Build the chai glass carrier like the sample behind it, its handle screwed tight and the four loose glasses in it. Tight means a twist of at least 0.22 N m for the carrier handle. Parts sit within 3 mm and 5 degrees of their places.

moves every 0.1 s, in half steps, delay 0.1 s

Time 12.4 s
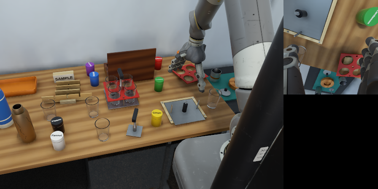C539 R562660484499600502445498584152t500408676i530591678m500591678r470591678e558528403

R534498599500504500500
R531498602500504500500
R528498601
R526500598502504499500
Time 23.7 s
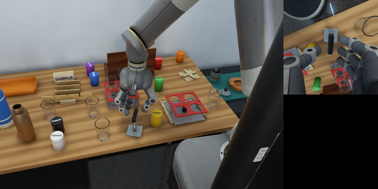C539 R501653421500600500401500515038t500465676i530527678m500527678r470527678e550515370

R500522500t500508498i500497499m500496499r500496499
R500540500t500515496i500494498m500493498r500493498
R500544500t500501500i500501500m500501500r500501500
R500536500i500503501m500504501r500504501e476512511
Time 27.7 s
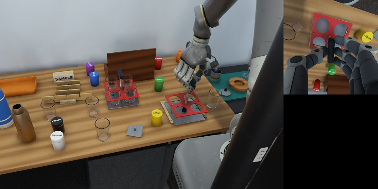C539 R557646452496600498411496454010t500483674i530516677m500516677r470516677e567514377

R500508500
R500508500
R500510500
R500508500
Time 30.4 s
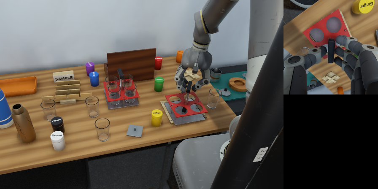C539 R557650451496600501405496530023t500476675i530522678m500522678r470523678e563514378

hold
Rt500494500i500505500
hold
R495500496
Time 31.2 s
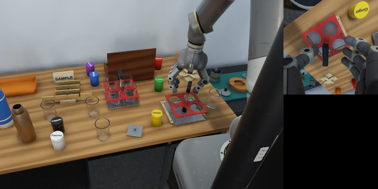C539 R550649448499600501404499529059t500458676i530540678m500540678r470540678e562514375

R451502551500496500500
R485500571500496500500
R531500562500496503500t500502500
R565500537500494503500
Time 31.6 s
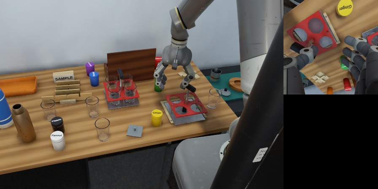C539 R540649456501600500404501526060t500457676i530540678m500540678r470541678e555517382

R574500492501494502500
R561502452500496500500
R519500428502496499500t500498500
R476500428502496499500t500497500
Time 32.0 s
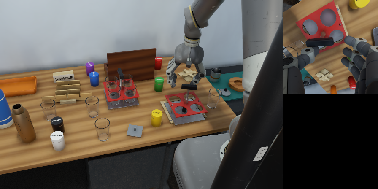C539 R553649457500600500403500523058t500459676i530540678m500540678r470541678e561516382

R439500455500496500500
R425500493497496500500e470506503
R441502539497496500500
R471502569500496500500
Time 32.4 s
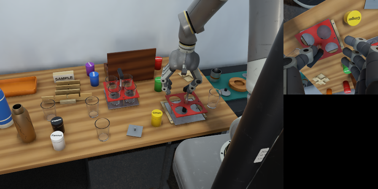C539 R543649447500600500402500520062t500455676i530540678m500540678r470541678e559514376

R519500568501496502500t500502500
R555500551501494502500t500502500
R575500507500494500500
R569500466500496500500
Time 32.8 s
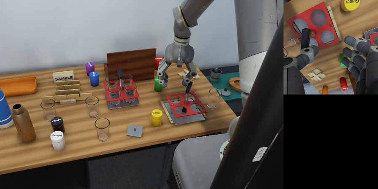C539 R544650460500600500401500516059t500458676i530540678m500540678r470541678e556518384

R533500433501496502500t500498500
R493500423500496500500
R451500444499496498500t500498500
R426500480500496500500
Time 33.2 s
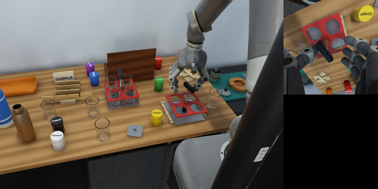C539 R552650449500600501401500513060t500457676i530540678m500540678r470541678e562514376

R433502527500496500500
R460502560500496500500
R502500570500494500500t500502500
R543500561t500502500
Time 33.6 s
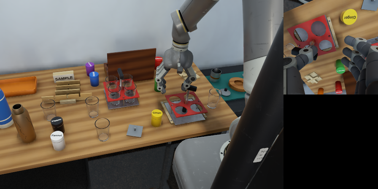C539 R539650452500600501401500510061t500456676i530540678m500540678r470541678e557516379

R571500522500496500500
R576500478500496500500
R547498443501496502500
R508500424501496502500t500498501
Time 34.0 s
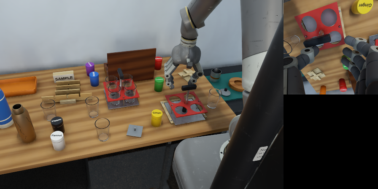C539 R551650457501600500400500507058t500459676i530540678m500540678r470541678e560516382

R463502437500496500500
R433500467499496498500
R430500512499496498500e465510513
R445500551500496500500
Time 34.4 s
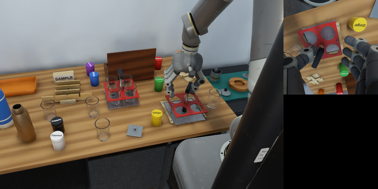C539 R546650445500600501400500503061t500456677i530540678m500540678r470541678e562513374

R487500570498494501500t500502499
R530500567t500502499
R566500535501496502500
R578502494501496502500
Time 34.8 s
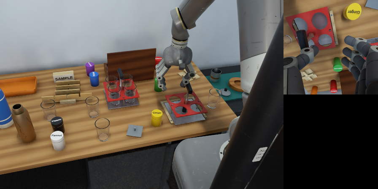C539 R541650457500600500400500500059t500458676i530540678m500540678r470541678e557517383

R557500450500494500500
R525500427t500498500
R494500435502498499500t500498500
R481500462500498500500
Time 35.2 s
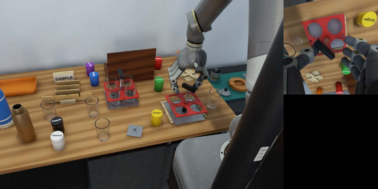C539 R553650450500600500400500496059t500458676i530540678m500540678r470541678e563514377

R507500510
R537500547
R534500542
hold
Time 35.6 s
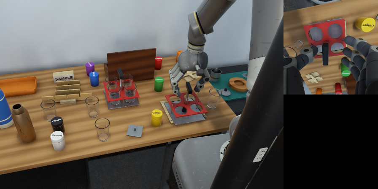C539 R555650450500600500400500495061t500456676i530540678m500540678r470541678e564514377

hold
hold
Rt500504500i500496500m500496500r500496500
Rt500512500i500488500m500488500r500488500
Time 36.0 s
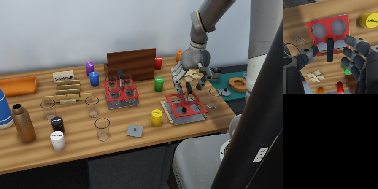C539 R556650451500600500400500495061t500456676i530540678m500540678r470541678e564514379

Rm500488500
Rt500512500i500488500m500488500r500488500
Rt500512500i500488500m500488500r500488500
Rt500512500i500488500m500488500r500488500
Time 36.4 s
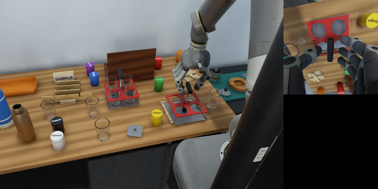C539 R556650451500600500400500496038t500467676i530529678m500528678r470529678e564514379

Rt500512500i500488500m500488500r500488500
Rt500510500i500495500m500495500r500495500
Rt500505500i500496500m500496500r500495500
Rt500504498i500498499m500497499r500497499
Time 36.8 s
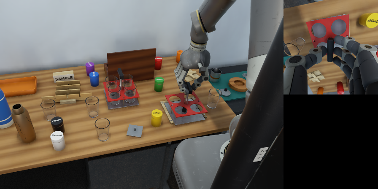C539 R556650451500600500400500495013t500480676i530516678m500516678r470517678e564514379

Rt500513494i500492497m500491497r500491497
Rt500522489i500488495m500487494r500487494
R503500500500506500500t500522489i500488495
R503500500500540500500t500523489i500487495m500486495r500486495
R500500500500578500500t500524488m500485494r500485494
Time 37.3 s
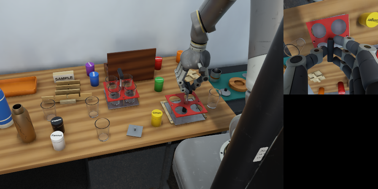C539 R556650451500600500400500501010t500482675i530514677m500515678r470516678e564514379

R500498500500594500500t500525488i500486495
R502498499500596500500
R502500499500596500500i500487495e478502497
R502500499499594498500r500484494
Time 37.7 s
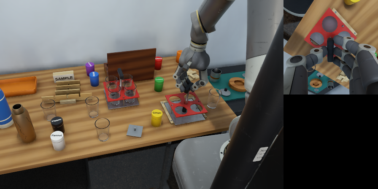C539 R556650452499600501424499565010t500482675i530514678m500515678r470516678e562515378

R502498499499586498500
R502498499500576500500
R502498499500562500500
R502498499498548501500
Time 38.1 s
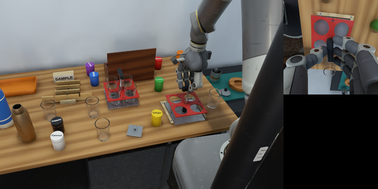C539 R556650452500600501475499597010t500482675i530512677m500515678r470517678e557515378

R502498499498528501500i500490496r500481493
R502498499500512500500
hold
hold
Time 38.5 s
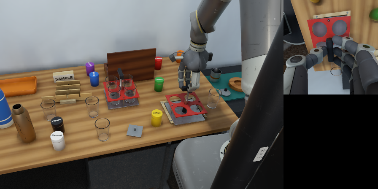C539 R556650452500600501490499600010t500481675i530511677m500515678r470518679e556515377

hold
Rt500524489i500492497
Rt500515494i500498499m500490497r500494498
Rt500499503i500520506m500511504r500517506
Rt500465509i500568504m500539507r500551505
Rt500439505i500596489m500558505r500595483
Rt500434498i500581480m500553499r500585475
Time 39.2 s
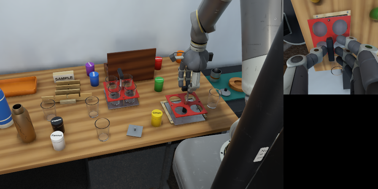C539 R557650451500600501491499600028t500475679i530535684m500527682r470537685e557515377

Rm500538493
Rt500475492m500523493r500520486
Ri500514489r500509493
Rt500494497
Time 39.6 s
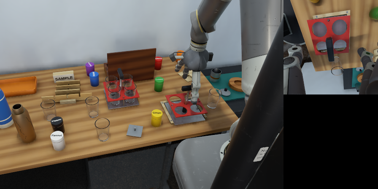C539 R557650452500600501492499600148t500413679i530614665m500584680r470620661e556515377

R492496499t500505498m500493499
R476486498t500510499m500489500
R449480495t500511500m500489500
R421480491t500510500m500489500
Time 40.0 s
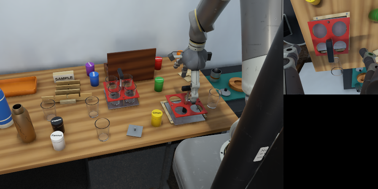C539 R554649451500600501492499600143t500415676i530624657m500582679r470625657e556515376

R398480491t500508500m500489500
R384482489t500507500m500489500
R379484488500510500500t500506499m500489499
R378484486498528501500t500506499m500489499
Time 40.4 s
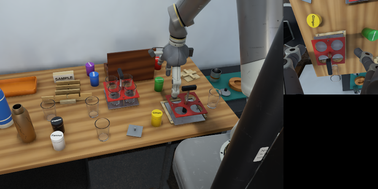C539 R533644449500600501492499600120t500425676i530624657m500568678r470625657e552515373

R376486487500542503500t500507500m500488500e444516489
R376488490501546502500t500508500m500487501
R376490490500546500500t500509500m500487500
R377492492500546500500t500509500m500495500
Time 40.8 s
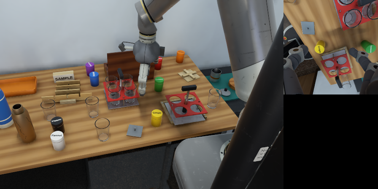C539 R506641447500600500520499598098t500433676i530624657m500554678r470625657e540518371

R376496495501546502500t500509500m500495500
R374502499501546502500t500510500
R374508501500546503500t500510500
R376514505500546503500t500510500
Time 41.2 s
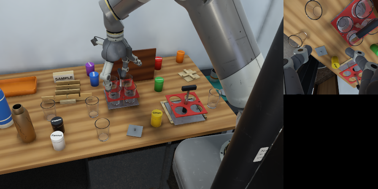C539 R478640446501600500553499585081t500443676i530624657m500546678r470625657e524527371

R378518503501538502500t500502500m500494500r500499500
R379520498501524502500t500510499i500495504m500481497r500497503
R381522491502512503500t500503499i500500501m500496499r500500499
R381524484t500502500i500501499m500506500e442574506
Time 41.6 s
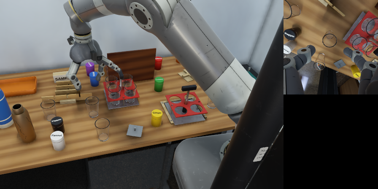C539 R448645445501600500575499566059t500452676i530622659m500535677r470624658e505545373

R384526474r500501499e445578506
R387528469r500503497e451578511
R403528473r500503497e460574513
R422528478r500505496
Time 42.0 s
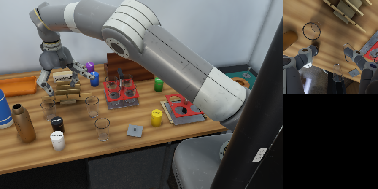C539 R425650440501600501576499565068t500452676i530624657m500544678r470621660e496559375

R446530485r500503497
R472532496r500505496
R491526502r500504496
Rr500504497
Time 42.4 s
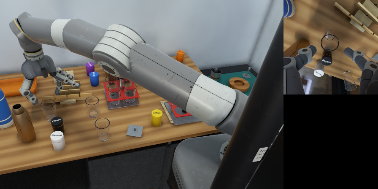C539 R412657436501600501576499565069t500452676i530625657m500544678r470622660e490572377

R500500500r500501499
R500498500
hold
R501512502r500502498
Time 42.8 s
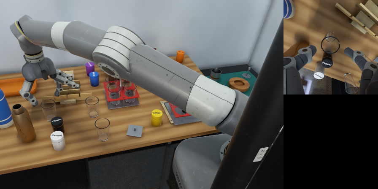C539 R412658436500600501576499565069t500452676i530625657m500545678r470624658e490572378

R500534500
R500550500
R498548501
R498530501
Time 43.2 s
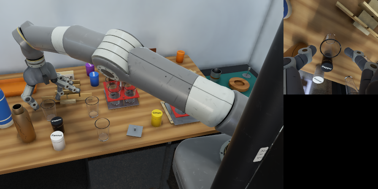C539 R412665436500600501576499565069t500452676i530625657m500545678r470623659e489575378

R500512500
hold
hold
hold
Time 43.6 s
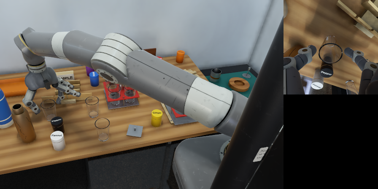C539 R412669436500600501576500565069t500452676i530625657m500545678r470623659e489577378

Rt500508500m500492500r500502498
Rt500503500i500500501m500495500
Rt500512498i500496504m500482497r500499501
Rt500505500i500500501m500495500r500502498
Rt500505500m500498501r500503497
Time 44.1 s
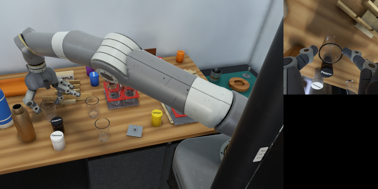C539 R412669436500600501576500565056t500457676i530624657m500537677r470622660e489577378

Rt500506499m500492499r500502498
Rt500515497i500496503m500475493r500499501
Rt500522494i500493506m500464487r500495504
R503490500t500519495i500491507m500471490r500492506
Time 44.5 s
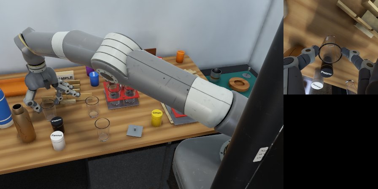C539 R412669436500600501576500565049t500461676i530622659m500533678r470621661e489577378

R506472501t500518496i500493505m500475492r500491507
R520450503t500514497i500494504m500480494r500492506
R541434505t500511498i500492505m500484496r500492505
R562424509t500510499i500492505m500486497r500497502
